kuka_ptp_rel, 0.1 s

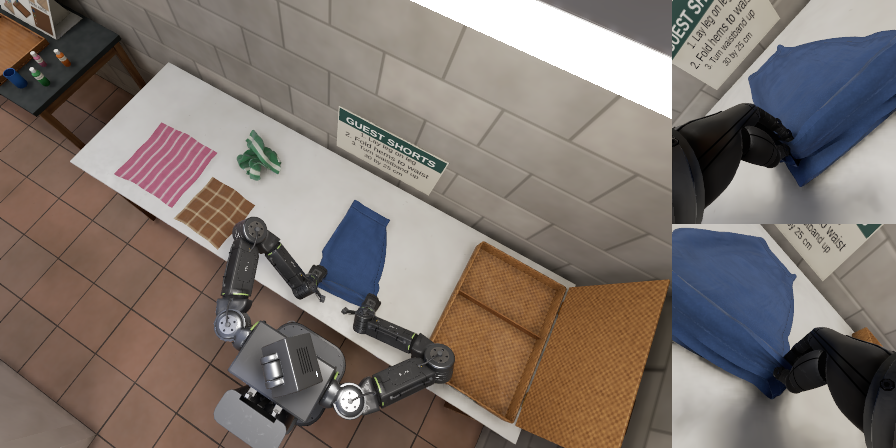R joints 86 44 -122 132 24 -73 106, 407 -128 46, -1 0 -100, 100 3 -1, 0, tips 16 39 101, 13 52 105, 3 49 105, -10 45 102, -24 46 92. L joints 95 30 -132 131 29 -74 123, 400 92 47, -1 0 -100, -100 -1 1, 0, tips 10 -42 101, 21 -46 105, 3 -51 106, -11 -43 103, -23 -44 92. Torso joints 724. Base. Camera 140 -89 1583, 31 15 -94, 51 -86 3

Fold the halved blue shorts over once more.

R: PTP_REL {A1 -0.44, A2 -0.33, A3 -0.90, A4 -0.22, A5 -1.39, A6 0.04, A7 1.02}
L: PTP_REL {A1 -0.57, A2 -0.69, A3 -0.93, A4 -0.26, A5 -1.40, A6 -0.35, A7 1.32}
